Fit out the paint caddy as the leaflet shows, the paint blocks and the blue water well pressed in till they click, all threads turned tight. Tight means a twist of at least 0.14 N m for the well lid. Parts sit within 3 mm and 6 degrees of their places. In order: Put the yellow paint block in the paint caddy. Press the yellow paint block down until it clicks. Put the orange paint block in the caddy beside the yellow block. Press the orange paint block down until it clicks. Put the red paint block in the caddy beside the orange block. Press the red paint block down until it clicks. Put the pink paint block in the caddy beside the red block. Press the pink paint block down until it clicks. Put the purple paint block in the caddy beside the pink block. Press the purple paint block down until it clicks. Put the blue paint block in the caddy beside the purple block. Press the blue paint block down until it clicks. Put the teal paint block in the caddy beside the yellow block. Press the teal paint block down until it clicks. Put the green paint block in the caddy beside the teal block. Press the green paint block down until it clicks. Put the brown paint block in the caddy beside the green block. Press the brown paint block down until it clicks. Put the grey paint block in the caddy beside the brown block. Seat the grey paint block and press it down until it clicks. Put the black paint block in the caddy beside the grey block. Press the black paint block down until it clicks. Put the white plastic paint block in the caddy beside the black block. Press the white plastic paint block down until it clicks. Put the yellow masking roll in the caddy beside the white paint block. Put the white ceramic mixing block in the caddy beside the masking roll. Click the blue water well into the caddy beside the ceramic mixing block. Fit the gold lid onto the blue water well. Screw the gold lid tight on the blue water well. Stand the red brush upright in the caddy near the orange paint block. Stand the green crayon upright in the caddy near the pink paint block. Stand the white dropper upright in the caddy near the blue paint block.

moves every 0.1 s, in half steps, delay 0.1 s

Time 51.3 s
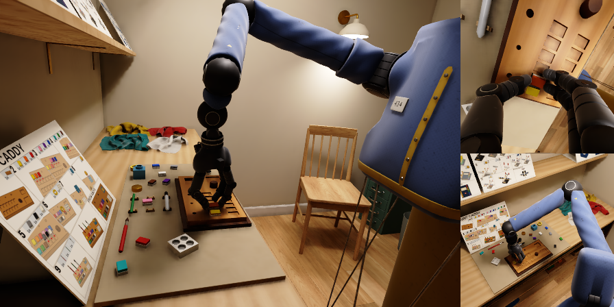C518 R495592428505599514582488556021t500477676i515520677m485523678e506449507

R499500494
R500498496m500495499
R502498499t500502500m500496499
Rt500501500m500498499
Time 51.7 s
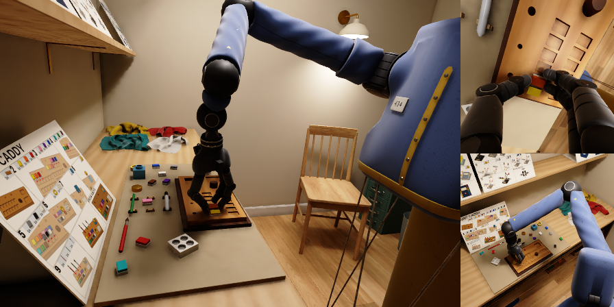C518 R495593427505599514582488556022t500478676i515520677m485524679e505450506

Rt500499500i500501500m500501500
Rt500497500i500503500m500502500
Rt500496500i500504500m500503500
Rt500497500
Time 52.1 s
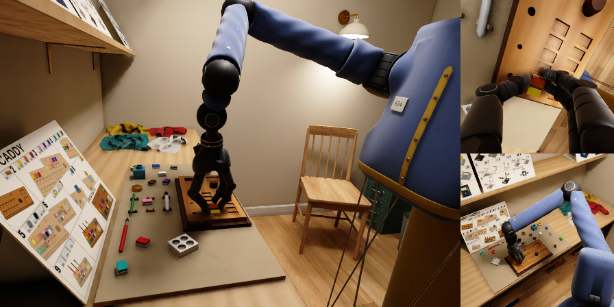C518 R495593427505599514582488556024t500476676i515521677m485525679e505450506

Ri500502500m500501500
Rt500499500i500502501
R502496499
R503488498
R506478499t500499500i500502500
